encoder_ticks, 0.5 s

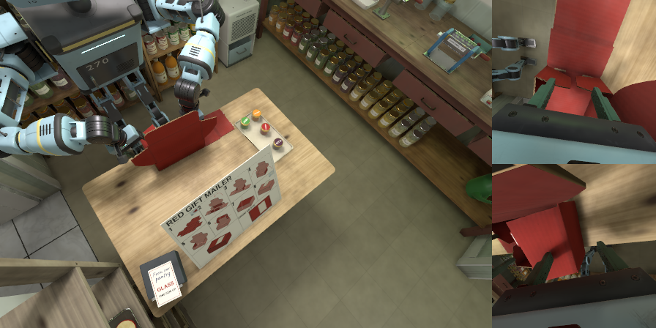R joints 113 40 -84 100 -81 77 -114, 514 -119 97, 1 34 -94, -10 -93 -34, 84. L joints 138 20 -119 87 -68 72 -37, 546 110 87, 1 0 -100, 100 -8 1, 70. Torso joints 419. Base. Camera 1050 -152 950, -24 33 -91, 65 75 10
3339,2499,1094,3187,1125,2927,748,84,3614,2281,695,3038,1280,2862,1628,70,419,0,0,2048

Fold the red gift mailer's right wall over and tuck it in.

3344,2465,1080,3164,1129,2909,757,81,3604,2279,691,3032,1279,2860,1622,70,418,0,0,2048
